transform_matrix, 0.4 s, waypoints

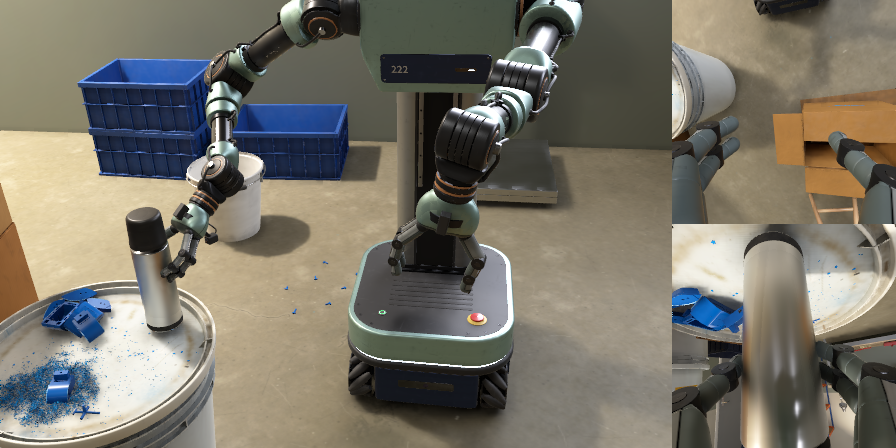R 449 -540 554, 72 -42 -55, 53 85 4, 65, tips 0 -45 145, 12 36 147, -12 38 147. L 662 29 722, -7 -18 -98, 15 97 -19, 89, tips 0 54 145, 12 -53 147, -12 -53 147. Camera 1559 72 1317, -85 -18 -49, -18 98 -4
right matrix: -0.451 0.527 0.720 0.449 0.324 0.849 -0.418 -0.540 -0.831 0.045 -0.554 0.554; gripper: 0.065; thumb: 0.000 -0.045 0.145; index: 0.012 0.036 0.147; middle: -0.012 0.038 0.147
left matrix: -0.986 0.146 -0.074 0.662 0.158 0.971 -0.180 0.029 0.046 -0.189 -0.981 0.722; gripper: 0.089; thumb: 0.000 0.054 0.145; index: 0.012 -0.053 0.147; middle: -0.012 -0.053 0.147

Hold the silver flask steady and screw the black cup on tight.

right matrix: -0.458 0.528 0.715 0.451 0.313 0.849 -0.426 -0.541 -0.832 0.029 -0.554 0.548; gripper: 0.051; thumb: 0.000 -0.018 0.141; index: 0.012 0.017 0.144; middle: -0.012 0.012 0.140
left matrix: -0.986 0.146 -0.074 0.662 0.158 0.971 -0.181 0.030 0.046 -0.190 -0.981 0.723; gripper: 0.090; index: 0.012 -0.053 0.146
